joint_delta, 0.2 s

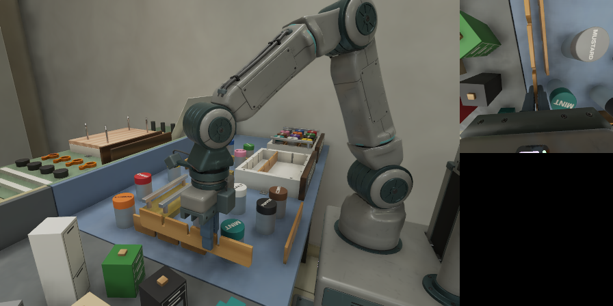R joints -28 19 23 109 -10 54 59, 370 333 65, 1 0 -100, -6 -100 0, 5. Torso joints 367. Base. Camera 181 673 363, 38 -87 -30, -91 -41 2

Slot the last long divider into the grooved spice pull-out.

R517449496490529556507495 B500500500
